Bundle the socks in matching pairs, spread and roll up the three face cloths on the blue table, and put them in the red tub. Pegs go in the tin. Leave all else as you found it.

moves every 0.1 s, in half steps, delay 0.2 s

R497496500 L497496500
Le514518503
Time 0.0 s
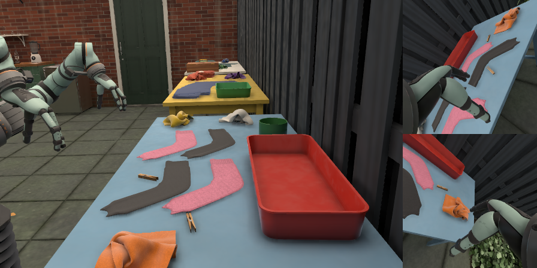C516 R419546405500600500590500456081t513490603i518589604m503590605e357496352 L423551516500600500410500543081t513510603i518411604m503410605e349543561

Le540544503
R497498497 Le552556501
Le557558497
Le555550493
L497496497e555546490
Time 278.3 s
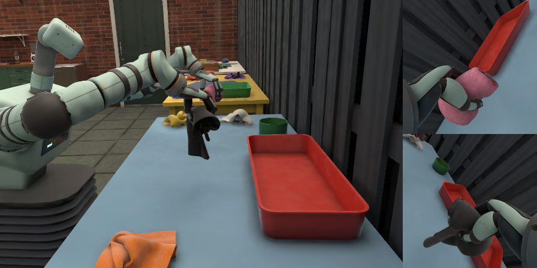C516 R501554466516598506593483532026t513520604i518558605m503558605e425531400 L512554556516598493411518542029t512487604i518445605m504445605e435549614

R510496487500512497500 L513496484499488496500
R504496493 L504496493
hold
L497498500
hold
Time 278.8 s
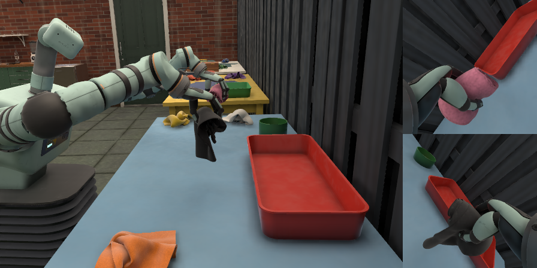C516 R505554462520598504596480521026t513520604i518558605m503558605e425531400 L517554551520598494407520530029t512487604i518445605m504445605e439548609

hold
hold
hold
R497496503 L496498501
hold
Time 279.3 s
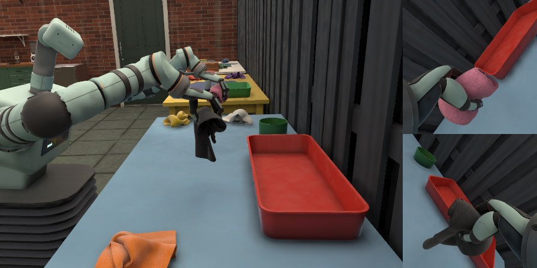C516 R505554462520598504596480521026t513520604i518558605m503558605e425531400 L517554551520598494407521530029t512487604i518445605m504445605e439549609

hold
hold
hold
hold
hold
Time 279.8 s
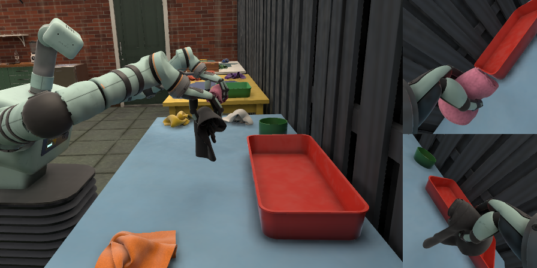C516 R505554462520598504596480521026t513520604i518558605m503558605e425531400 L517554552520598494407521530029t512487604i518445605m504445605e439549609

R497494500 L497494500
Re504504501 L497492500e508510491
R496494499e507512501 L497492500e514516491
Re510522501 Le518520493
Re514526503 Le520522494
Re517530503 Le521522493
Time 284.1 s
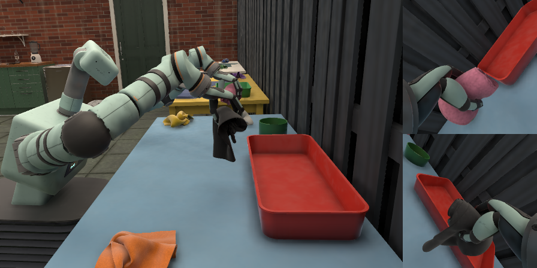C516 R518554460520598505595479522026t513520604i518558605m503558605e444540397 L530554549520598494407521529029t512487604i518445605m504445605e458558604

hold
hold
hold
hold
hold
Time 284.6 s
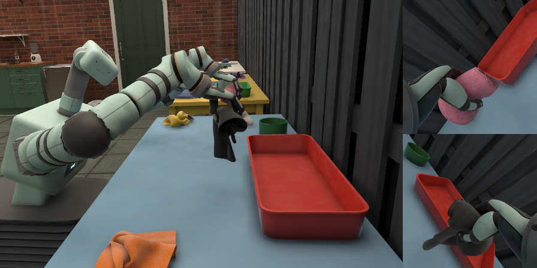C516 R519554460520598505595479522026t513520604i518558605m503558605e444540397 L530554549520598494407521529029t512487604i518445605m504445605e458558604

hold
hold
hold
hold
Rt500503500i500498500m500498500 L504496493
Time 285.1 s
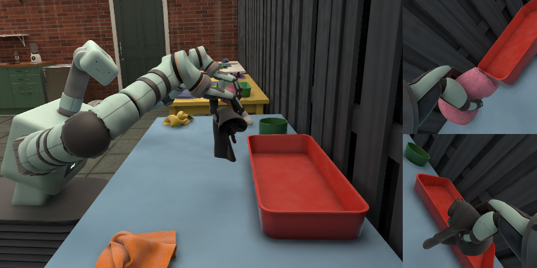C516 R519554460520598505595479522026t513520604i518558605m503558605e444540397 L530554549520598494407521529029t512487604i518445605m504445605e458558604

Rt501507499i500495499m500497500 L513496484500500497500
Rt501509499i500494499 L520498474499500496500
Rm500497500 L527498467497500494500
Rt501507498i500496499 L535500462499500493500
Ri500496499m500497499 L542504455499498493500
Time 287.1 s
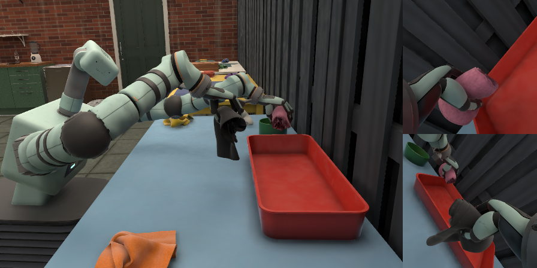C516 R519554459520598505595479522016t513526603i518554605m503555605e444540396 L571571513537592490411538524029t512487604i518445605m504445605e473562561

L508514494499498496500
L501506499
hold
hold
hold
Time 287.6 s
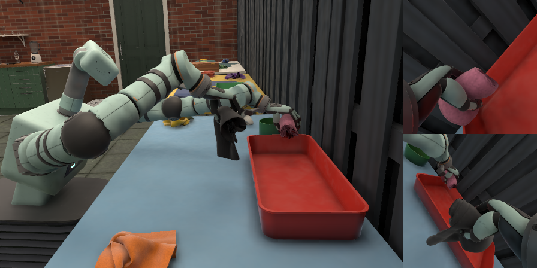C516 R519554459520598505595479522016t513526603i518554605m503555605e444540396 L576576510539591490412541523029t512487604i518445605m504445605e472561551

hold
hold
R497496503
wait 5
L492502503
L492506500500498500500
L493508501
L493508501500498500500
L492508503499496501500
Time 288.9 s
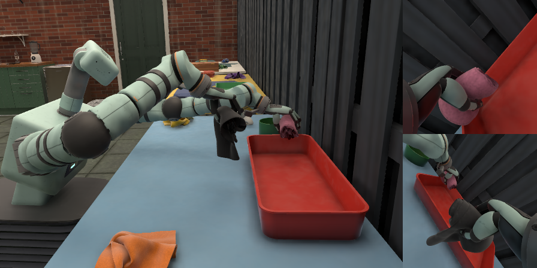C516 R519554459520598505595479522016t513526603i518554605m503555605e444540396 L576577509539591490411541523029t512487604i518445605m504445605e472562551

L492508503500496503500
L493508501
L493508501500498500500
L492508500500496500500
L490508501500496500500
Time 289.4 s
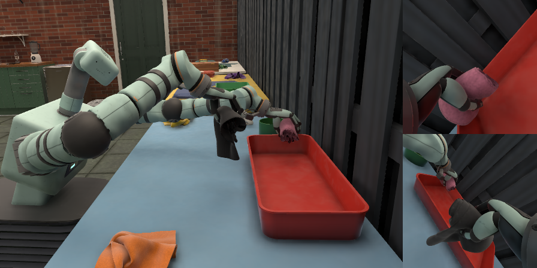C516 R519554459520598505595479522016t513526603i518554605m503555605e444540396 L576580509538592491410539521029t512487604i518445605m504445605e472563550

L492508503
L493508501500498500500
L493508501501496501500
L493508501
L493506501499496501500
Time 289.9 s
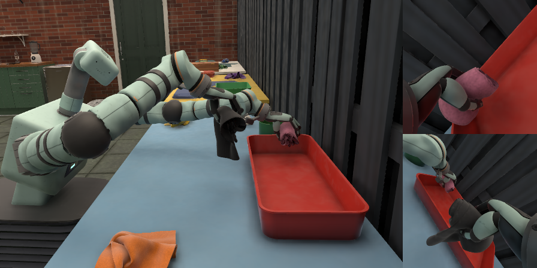C516 R519554459520598505595479522016t513526603i518554605m503555605e444540396 L576584509538592492410539518029t512487604i518445605m504445605e472565550

L492506503
L492506503500498500500
L492508503500496500500
L493508501
L493508501501498501500
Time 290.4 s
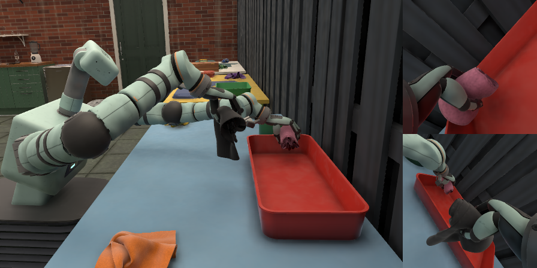C516 R519554459520598505595479522016t513526604i518554605m503555605e444540396 L576587509538592494409538516029t512487604i518445605m504445605e472566549

L492508503501498501500
Rm500498500 L492508503500496500500
L492508503
L492508500500498500500
Ri499496499 L493506501500496500500
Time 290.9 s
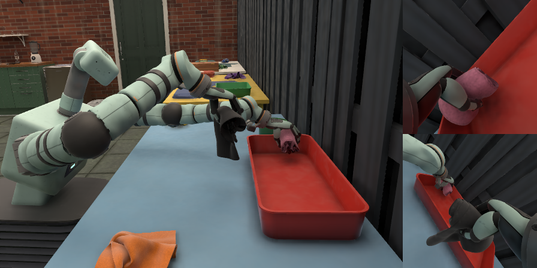C516 R519554459520598505595479522016t513526604i518554605m503555605e444540396 L576590509537593495408537512029t512487604i518445605m504445605e472567548

L492506503499496501500
L492506503
L492508503501498501500
L492508503501496501500
L490506501500496500500
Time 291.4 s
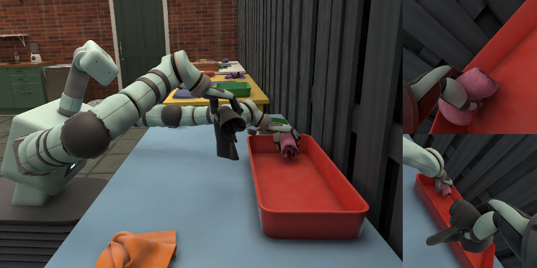C516 R519554459520598505595479522016t513526604i517553605m503554605e444540396 L576593508536593495408537510029t512487604i518445605m504445605e471568546

L492504503
hold
hold
hold
hold
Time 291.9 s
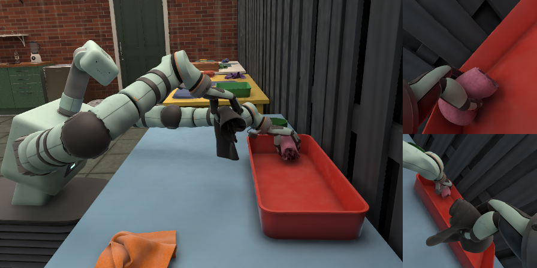C516 R519554459520598505595479522016t513526604i517553605m503554605e444540396 L576595508536593497407536509029t512487604i518445605m504445605e471568544

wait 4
Lt501502501i500496501m500496501
Lt500512501i500483502m500482502
Lt501520500i500474501m500471501
Lt501519498i500474498
Li500483497m500483498
Li500492498
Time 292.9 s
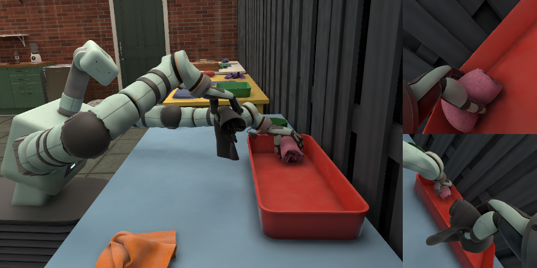C516 R519554459520598505595479522016t513526604i517553605m503554605e444540396 L576595508536593497407536508072t513505605i518420607m503419607e471568544

Lm500496499
hold
hold
hold
hold
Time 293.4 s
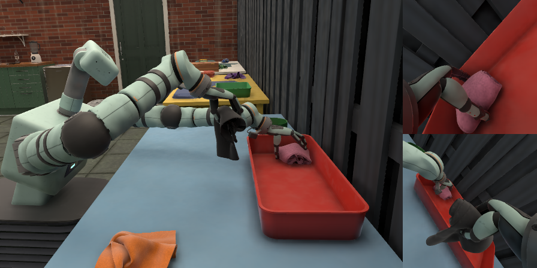C516 R519554459520598505595479522016t513526604i517553605m503554605e444540396 L576595508536593497407536508081t513510603i518412605m503412605e471568544

hold
hold
hold
L490498504
hold
hold
L492496503
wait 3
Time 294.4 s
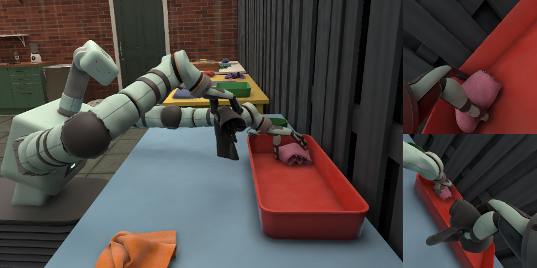C516 R519554459520598505595479522016t513526604i517553605m503554605e444540396 L576595508536593497407536508081t513510603i518412605m503412605e471568545

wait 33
L489486503
L489474503
L486464503
L482454504
L476444507500502497500
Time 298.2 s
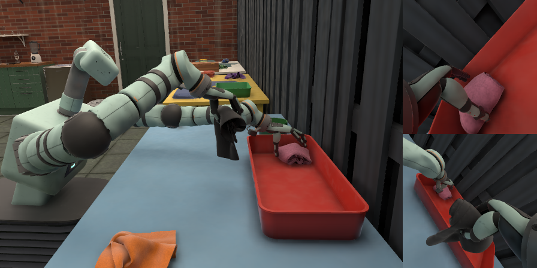C516 R519554459520598505595479522016t513525604i517553605m503554605e444540396 L575592508536593497407536508081t513510603i518412605m503412605e471567545

L473436510
L470434516499504501500e503480531
L468432518500504506500e500470528
L462434524501504507500
L458440528499504507500
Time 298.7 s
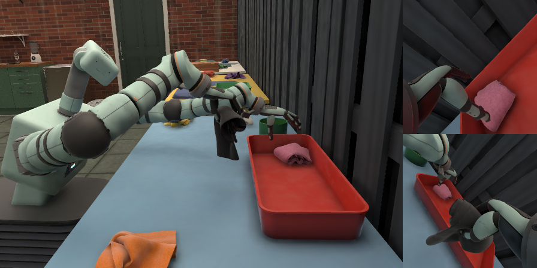C516 R519554459520598505595479522016t513525604i517553605m503554605e444540396 L570576510536593496407536510081t513510603i518412605m503412605e472564555

L455450531500506506500
L453462533501506507500
L455472534500504508500
L455478534500502508500
L455482537501502510500
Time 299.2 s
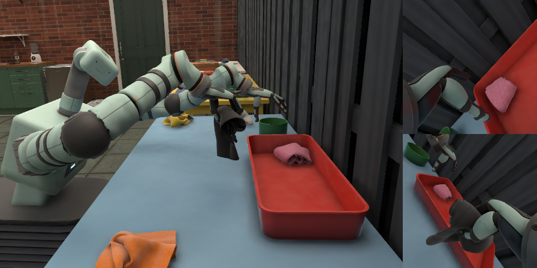C516 R519554459520598505595479522016t513525604i517553605m503554605e444540396 L558563518531595495406531515081t513510603i518412605m503412605e472561567

L455486540501502510500
L455486540501502507500
L453486544503502508500
L453486547501502510500
L452486548500502508500
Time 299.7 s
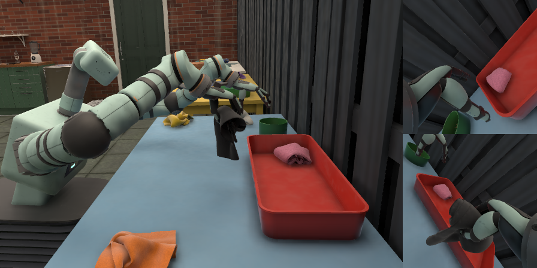C516 R519554459520598505595479522016t513525604i517553605m503554605e444540396 L546560528525597496405525517081t513510603i518412605m503412605e470562579

L451490550501502510500
L451490552501502510500
L451490555501502510500
L449492557501502510500
L448492558500502508500
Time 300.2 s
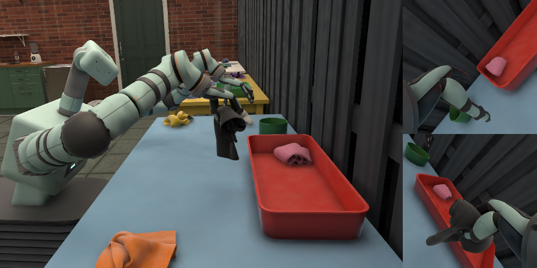C516 R519554459520598505595479522016t513525604i517553605m503554605e444540396 L533557542517598497403518519081t513510603i518412605m503412605e465561593

L448494561500502508500
L453494555500502508500
L461496545501502507500
L470496533501502507500
L480498523
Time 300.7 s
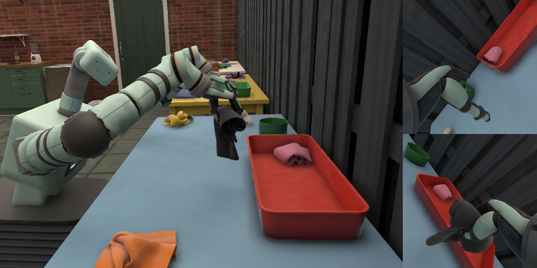C516 R518554460520598505595479522016t513525604i517553605m503554605e444540396 L520556558511599498403512521081t513510603i518412605m503412605e455559609

L489496511
hold
L497496500
hold
B500501501
B500510511
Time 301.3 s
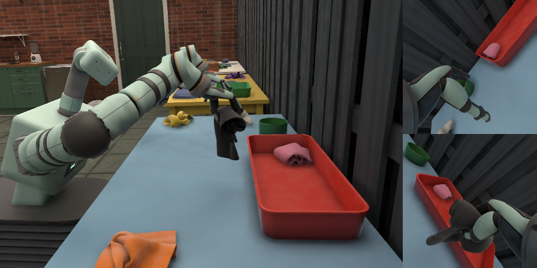C516 R519554460520598505595479522016t513525604i517553605m503554605e444540396 L517556562509600498403509522081t513510603i518412605m503412605e451558613

B500523526
B500531536
B500530534
B500518520
hold
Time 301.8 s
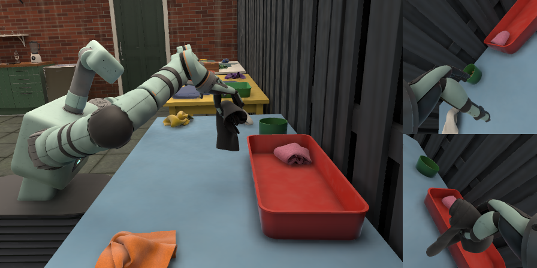C516 R522554484519598506593480530016t513525604i517553605m503554605e452540412 L512557586509600499401509514081t513510603i518412605m503412605e443558628

hold
hold
hold
hold
hold
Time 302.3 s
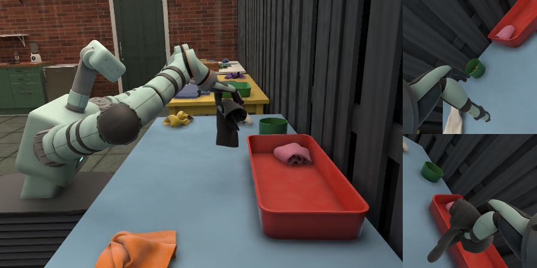C516 R523554488519598507593479531016t513525604i517553605m503554605e455540419 L510556590509600499401509512081t513510603i518412605m503412605e439558635

hold
hold
hold
hold
hold
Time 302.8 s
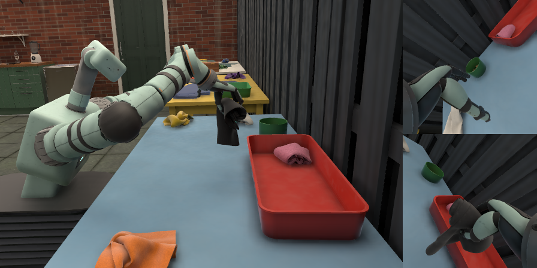C516 R522554489519598507593479532016t513525604i517553605m503554605e455540419 L510556591509600499401509512081t513510603i518412605m503412605e439558635

hold
hold
hold
hold
hold
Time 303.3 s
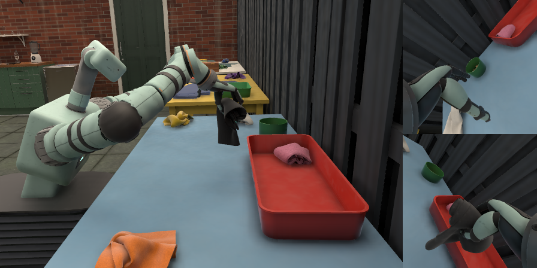C516 R523554490519598507593479532016t513525604i517553605m503554605e455540419 L510556591509600499401509512081t513510603i518412605m503412605e439558635

hold
hold
R506496494
R516494490500502497500
R525494489501506496500
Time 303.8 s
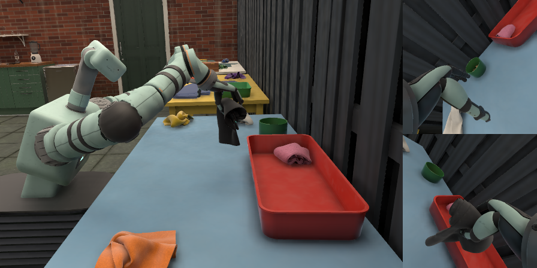C516 R523554489519598507593479532016t513525604i517553605m503554605e455540419 L510556591509600499401509512081t513510603i518412605m503412605e439558635

R537494486501506496500
R547494481501508496500
R554494480501510493500
R557496480501510493500
R557496483501510493500
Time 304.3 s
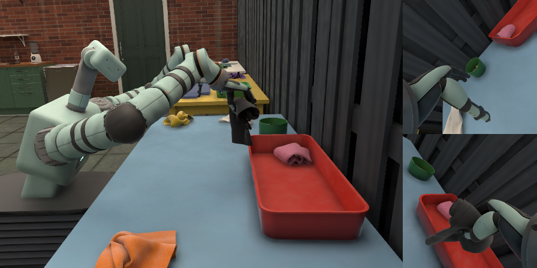C516 R533553486523597507594476526016t513525604i517553605m503554605e457541421 L510556591509600499401509511081t513510603i518412605m503412605e439558635

R555496484501510493500
R554496486501510493500
R552496487500508492500
R554498489500508492500
R558506490501508493500
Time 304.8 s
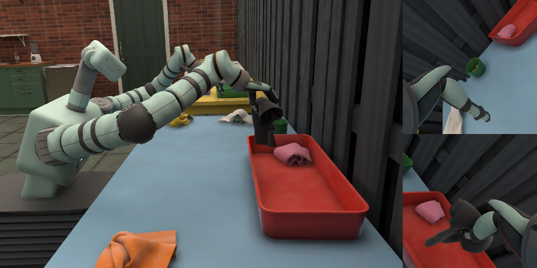C516 R550553481528596505594471517016t513526604i517553605m503554605e462544428 L510556591509600499401509511081t513510603i518412605m503412605e439558635

R561514493501506493500
R561524496500506492500
R558532498500506492500
R545538500500506492500
R531540500501506493500
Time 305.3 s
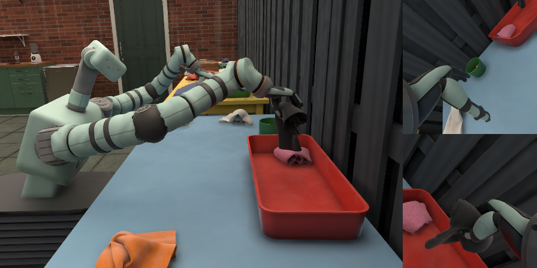C516 R567557479533594504593466512016t512526604i517553605m503554605e468547439 L510556591509600499401509511081t513510603i518412605m503412605e439558635

R517544500501504496500t501504499
R507548499500502500500
R501546499500500503500e507518510
R500542500
R497530500
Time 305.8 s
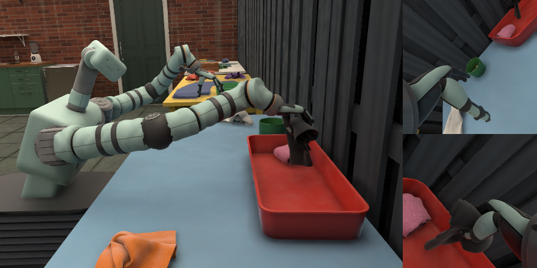C516 R574570479535594503593465509016t512525604i517553605m503554605e471554445 L510556591509600499401509512081t513510603i518412605m503412605e439558636

R496522499501500501500t501505499
R496510499
hold
R494496500
hold
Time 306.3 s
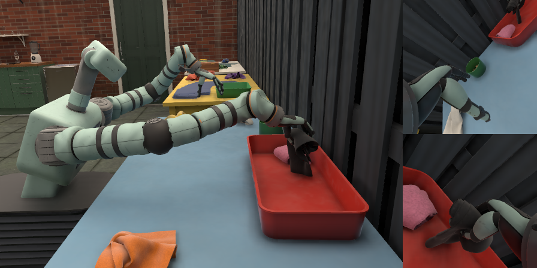C516 R575578479534594504594466509016t512525604i517553605m503554605e471557445 L510556591509600499401509512081t513510603i518412605m503412605e439558636

hold
R496498499
R496502499499502501500
R494506497
R493506499499500501500
R493506499
R492508500
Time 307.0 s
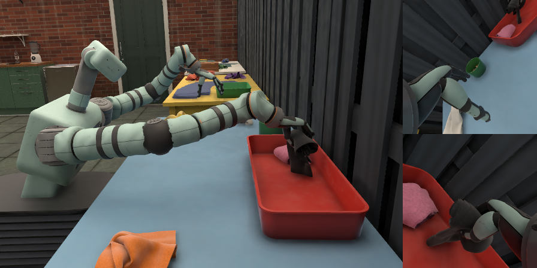C516 R575579479533594503594467508016t512525604i517553605m503554605e471557445 L510556591509600499401509512081t513510603i518412605m503412605e439558636

R492508497500500503500
R492508497
R492506500500500503500
R492506500500500503500
R492506500500500503500
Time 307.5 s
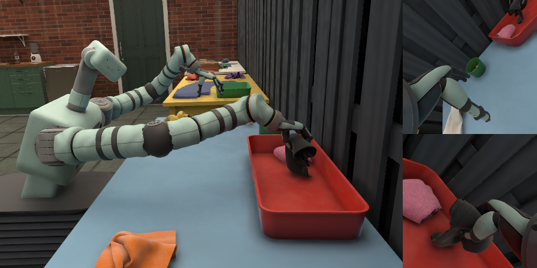C516 R574582479531595502595469509016t512525604i517553605m503554605e471558444 L510556591509600499401509512081t513510603i518412605m503412605e439558636

R492506500500500503500
R492506500500502503500
R490506501499502504500
R490506501499500504500
R489504503501500504500
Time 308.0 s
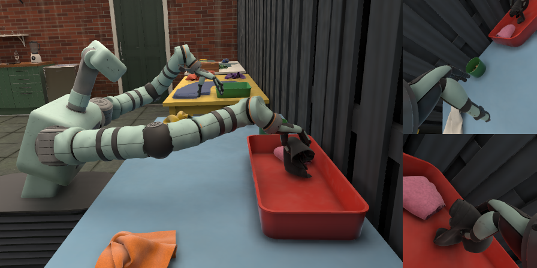C516 R572585479528596502596472508016t512525604i517553605m503554605e471559443 L510556591509600499401509512081t513510603i518412605m503412605e439558636

R489504503501500504500
R490504501499500504500
R490504501499500504500
R489504503501500504500
R489504503501500504500
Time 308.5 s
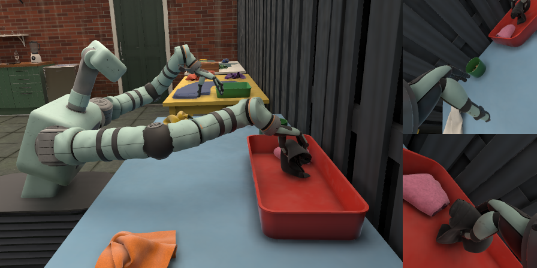C516 R571587480524597501597476509016t512525604i517553605m503554605e471559443 L510556591509600499401509512081t513510603i518412605m503412605e439558636

R489504503499500504500
R489504503499500504500
R487504501499500504500
R487504501501500504500
R489502503501500504500t501504499
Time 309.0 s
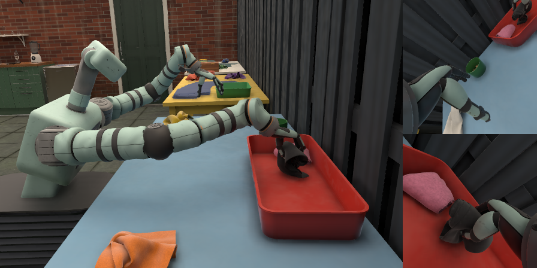C516 R568589481520598501598480509016t512525604i517553605m503554605e471560443 L510556591509600499401509512081t513510603i518412605m503412605e439558636

R489502503499500504500
R489504503499500504500i500498500
R489504503500500506500
R489502503500500506500
R489502503500500506500
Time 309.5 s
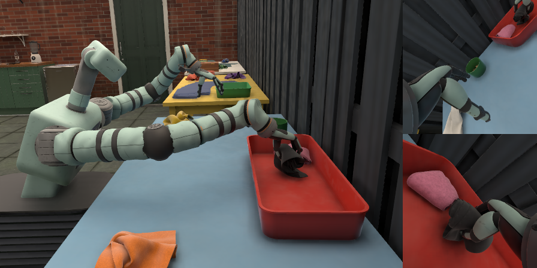C516 R566591482516599501598484509016t512525604i517553605m503554605e471560443 L510556591509600499401509512081t513510603i518412605m503412605e439558636

R489502503t501503500
R489502503499500504500m500499500
R489502503500500506500t501502500i500499500
R489502503500500506500
R487502504
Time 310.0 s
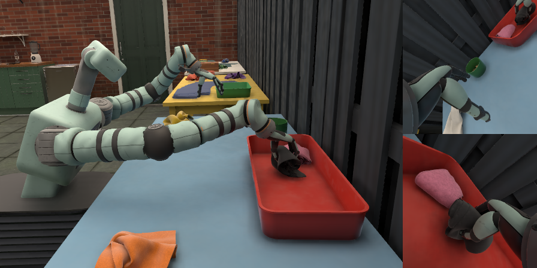C516 R564593483511599500599489509017t512524604i517553605m503554605e471560443 L510556591509600499401509512081t513510603i518412605m503412605e439558636

R487502504499500504500t501502500
R489502503500500506500
R489502503500500506500
R487502504500500506500
R487502504
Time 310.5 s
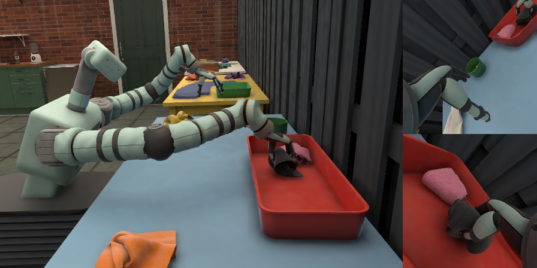C516 R562594484507600500599493509018t512523605i517554605m503554605e471560444 L510556591509600499401509512081t513510603i518412605m503412605e439558636

R489502503499500504500
R489502503500500506500t500502500
R487500504500500506500
R487500504
R490500501500500503500
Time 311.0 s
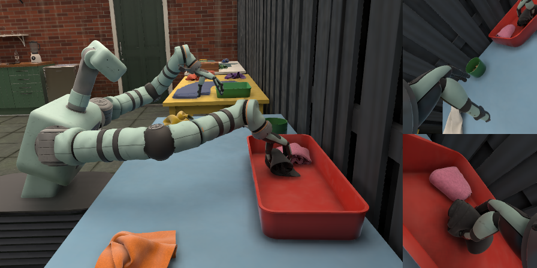C516 R559596486502600500600498509019t512523605i517554605m503554605e471561444 L510556591509600499401509512081t513510603i518412605m503412605e439558636

hold
hold
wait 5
R494496500
R493496504500500503500
R493498507500500506500
